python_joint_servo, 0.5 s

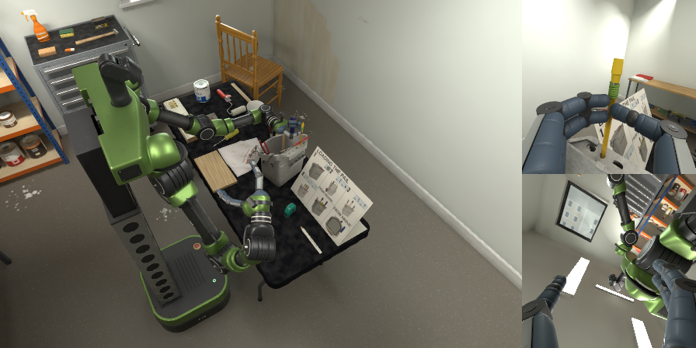R joints 72 32 123 -45 84 46, 255 -387 705, -6 100 5, -83 -2 -55, 122, tips 0 -70 145, 12 69 147, -12 69 146. L joints -3 41 49 92 -88 1, 786 -27 365, 63 -77 0, -77 -63 4, 0, tips 0 10 129, 12 -8 131, -12 -7 131. Torso joints 660. Base. Camera -23 -1033 1565, 32 56 -77, 87 -50 -1
right.servo_j([1.256, 0.554, 2.151, -0.788, 1.458, 0.797])
right.gripper.move(0.122)
right.move_thumb(0.000, -0.070, 0.145)
right.move_index(0.012, 0.069, 0.147)
right.move_middle(-0.012, 0.069, 0.146)
left.servo_j([-0.047, 0.715, 0.853, 1.599, -1.534, 0.021])
left.gripper.move(0.000)
left.move_thumb(0.000, 0.010, 0.129)
left.move_index(0.012, -0.008, 0.131)
left.move_middle(-0.012, -0.007, 0.131)
torso.move(0.660)
base.move(0.000, 0.000, 0.000)

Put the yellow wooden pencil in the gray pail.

right.move_index(0.012, 0.068, 0.147)
left.servo_j([-0.047, 0.767, 0.621, 1.603, -1.539, -0.157])
left.move_thumb(0.000, 0.005, 0.128)
left.move_index(0.012, 0.002, 0.123)
left.move_middle(-0.012, 0.002, 0.124)
